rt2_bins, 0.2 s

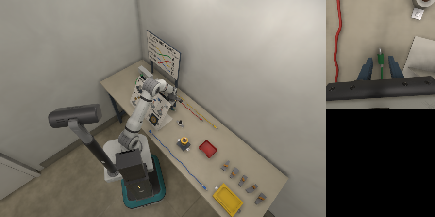R 381 -432 892, -8 -9 -99, -71 70 0, 35. Base. Camera -489 -99 2195, 55 -15 -82, -25 -97 1

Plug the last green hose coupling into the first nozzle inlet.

0 131 131 116 129 126 129 173 128 128 128
